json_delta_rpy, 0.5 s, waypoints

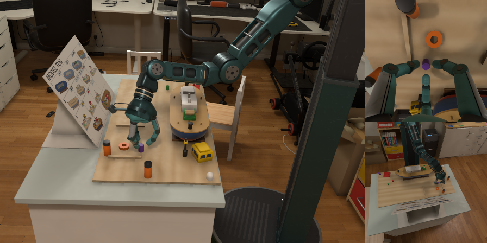R 480 370 50, 0 0 -100, -20 -98 0, 33, tips 0 -25 152, 21 12 152, -21 12 152. Base. Camera 105 1292 716, 21 -84 -51, -96 -28 6

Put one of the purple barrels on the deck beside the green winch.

{"arm": {"position": {"x": 0.3, "y": 0.0, "z": -17.2}, "rotation": {"roll": 0.1, "pitch": -0.1, "yaw": 0.0}, "thumb": {"thumb_x": 0.0, "thumb_y": -0.3, "thumb_z": -0.3}, "index": {"index_x": 0.1, "index_y": 0.5, "index_z": 0.1}, "middle": {"middle_x": 0.0, "middle_y": -0.3, "middle_z": 0.1}}}
